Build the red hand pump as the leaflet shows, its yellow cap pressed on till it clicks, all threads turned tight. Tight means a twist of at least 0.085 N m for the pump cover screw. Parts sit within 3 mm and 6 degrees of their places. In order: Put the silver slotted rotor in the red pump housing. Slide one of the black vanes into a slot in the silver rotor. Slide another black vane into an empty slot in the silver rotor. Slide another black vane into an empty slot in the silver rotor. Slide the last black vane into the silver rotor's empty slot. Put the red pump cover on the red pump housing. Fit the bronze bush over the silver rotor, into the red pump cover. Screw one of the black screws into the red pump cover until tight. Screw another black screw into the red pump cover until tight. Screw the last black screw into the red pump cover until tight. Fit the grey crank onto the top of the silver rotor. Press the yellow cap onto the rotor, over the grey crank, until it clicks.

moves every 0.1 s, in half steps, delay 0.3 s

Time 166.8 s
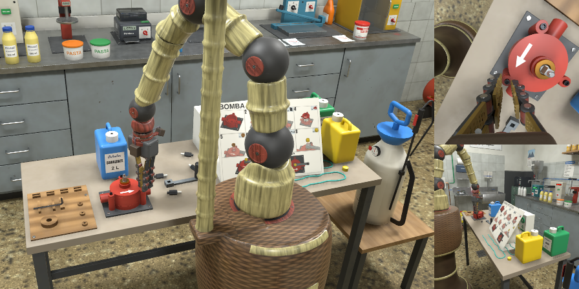C530 R452732584501600500412501547016e495572555

R498498498500422502500
hold
hold
hold
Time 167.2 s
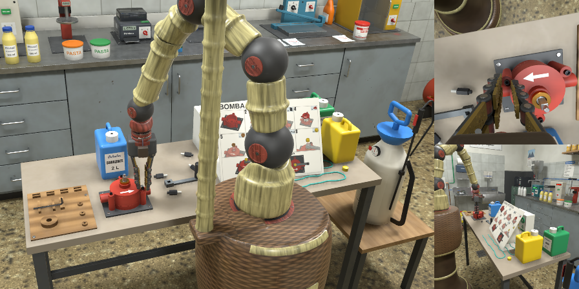C530 R451732584501600500403500475016e494572555

hold
hold
hold
hold
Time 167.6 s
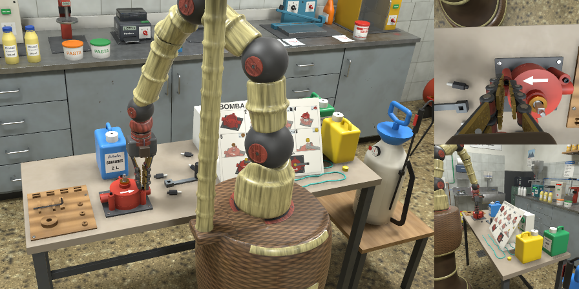C530 R450732583500600500408500461009e494572555

hold
hold
hold
R506498499500548500500
